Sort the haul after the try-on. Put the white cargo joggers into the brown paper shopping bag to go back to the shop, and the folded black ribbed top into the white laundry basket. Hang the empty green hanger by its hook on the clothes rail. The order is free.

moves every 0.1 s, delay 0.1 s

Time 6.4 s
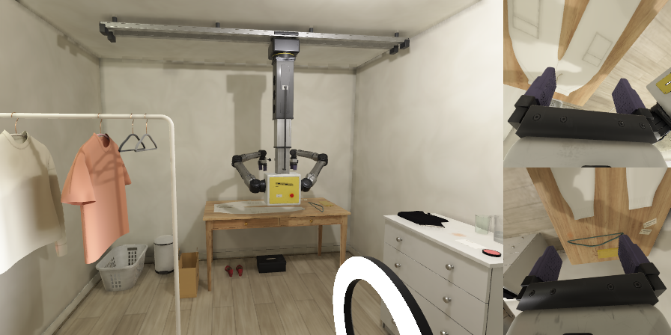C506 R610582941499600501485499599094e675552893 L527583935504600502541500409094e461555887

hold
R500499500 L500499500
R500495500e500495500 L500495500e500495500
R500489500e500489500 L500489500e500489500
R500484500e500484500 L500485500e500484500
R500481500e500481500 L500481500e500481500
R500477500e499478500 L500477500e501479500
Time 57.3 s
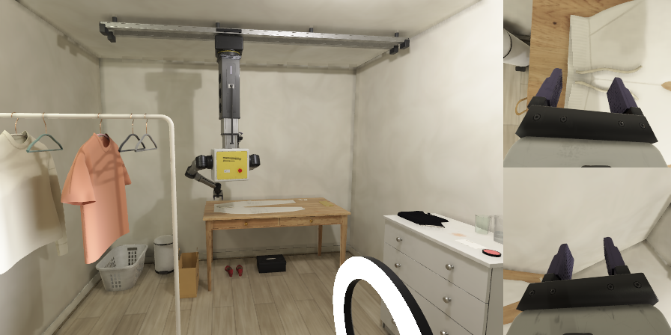C506 R469491942530479593518406472051e474578916 L408661940495577564600500508075e352582874

L503505504
hold
hold
hold
L501504500
L503509501
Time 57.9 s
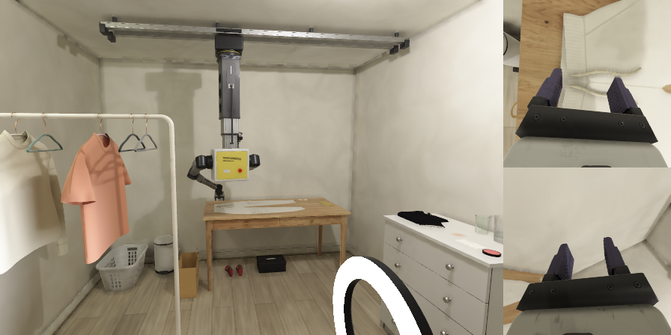C506 R469491942530479593518406472051e474578916 L410664943495577564600500508075e355584874

L506516503500499500500
L506521504
L507526504500499500500e520516500
L508527504500498500500
L507525504
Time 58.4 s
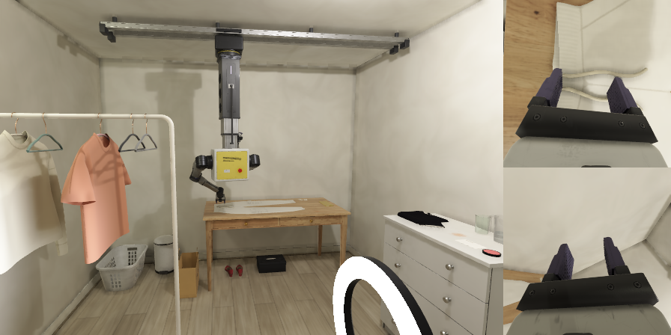C506 R469491942530479593518406473051e474578916 L413674944494577564600500509075e362591874

L505521502
L502515501
L501511500
L501507500
L501505500
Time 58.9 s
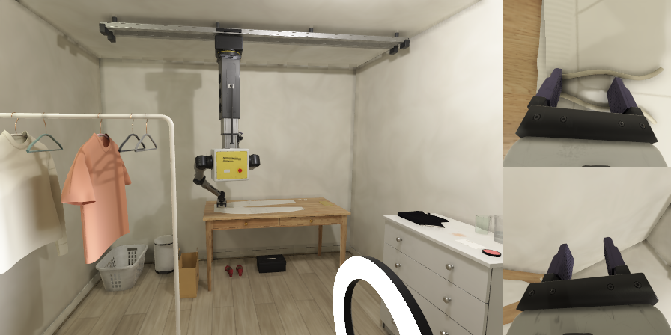C506 R469491942530479593518406473051e474578916 L415684946493577564599500511075e370598873

L501505500500500499490
L501505499500500499490
L501505499500500500490
L501505499500500500490
L500505499500500499490
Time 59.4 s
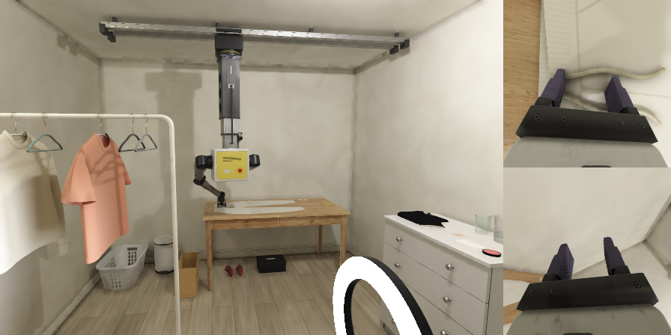C506 R469491942530479593518406472051e474578916 L415684946493576564599500511066e371598873

L500505499499500499490
L500505498499500500490
hold
L500505498500499500490
L500505498500499499490
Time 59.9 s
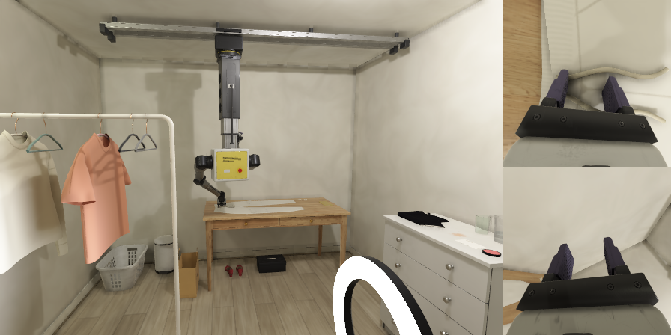C506 R469491942530479593518406472051e474578916 L415684946493577564599500510057e371598873

L500505498500500499490
L500505498499500500490
L500505498499500500490
L500505498500500500490
L499505498500500500490
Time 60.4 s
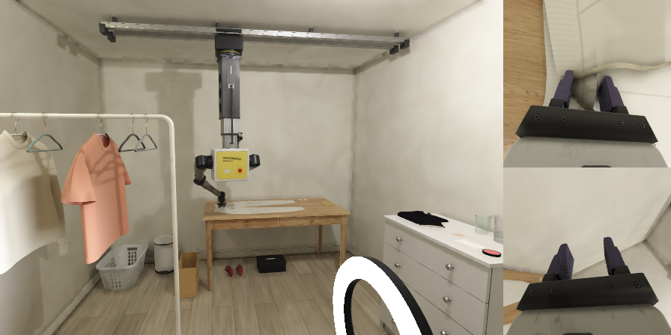C506 R469491942530479593518406472051e474578916 L415684946493576564599500511043e371598873

L499505498499500499490
L499505498499500499490
L499505498499500500490
L500505498500500500490
L500505497500500500490
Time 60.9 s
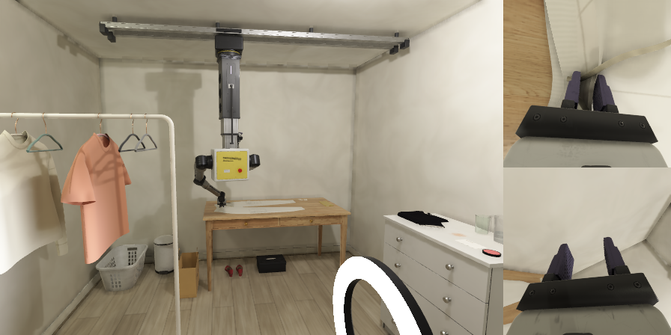C506 R469491942530479593518406472051e474578916 L415684946493576564599500511023e371598873

L499505497499500500491
L499505497499500500492
L500505497499500500493
L500505498499500500494
L500505498499500500494
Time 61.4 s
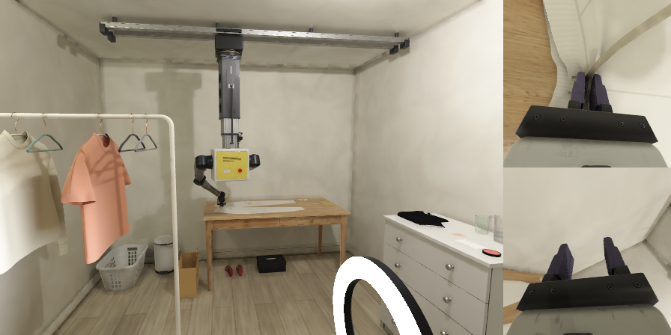C506 R469491942530479593518406472051e474578916 L415684946493576564599500511011e371598873

L500505498499500500494
hold
hold
hold
hold
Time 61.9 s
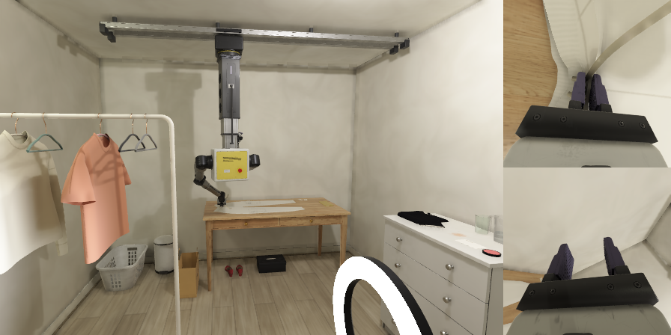C506 R469491942530479593518406472051e474578916 L415684946493576564599500511011e371598873

hold
hold
hold
hold
hold
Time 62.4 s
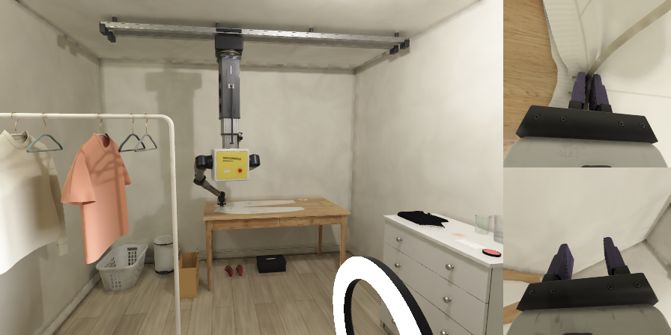C506 R469491942530479593518406472051e474578916 L415684946493576564599500511011e371598873

hold
hold
L499501497
L499496497
L499489498
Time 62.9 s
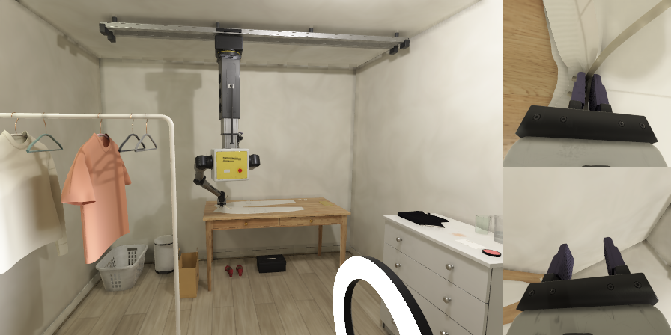C506 R469491942530479593518406472051e474578916 L415684946493576564599500511010e371598873

L498480500
L497471501
L497464500
L496459498501500500500e480471507
L495455498
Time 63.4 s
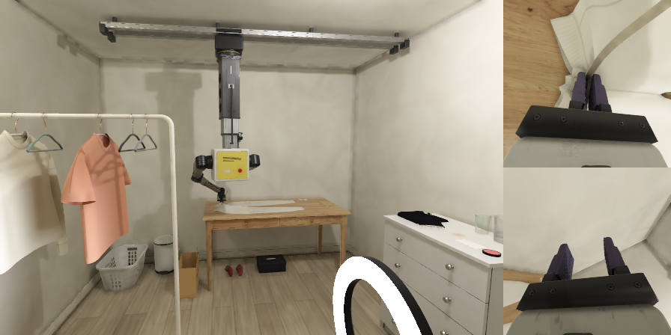C506 R469491942530479593518406472051e474578916 L415671945493577564599500511010e364590875

L493452498501500501500
L493450497501500501500
L494448496
L493448497501500500500
L493448497
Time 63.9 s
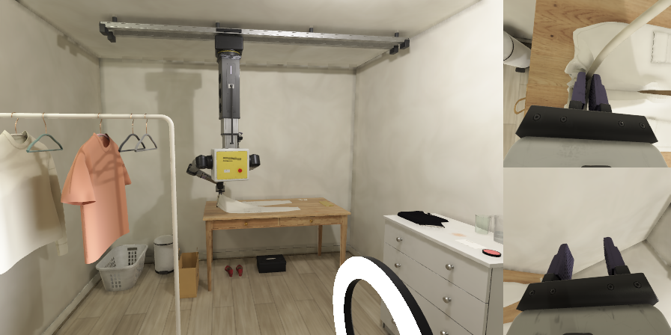C506 R469491942530479593518406472051e474578916 L412645943493575565599500511010e352573877

L493449497501500501500
L494448497501500501500
L494449497
L494454497501500500500
Re500501500 L495462497e492473496
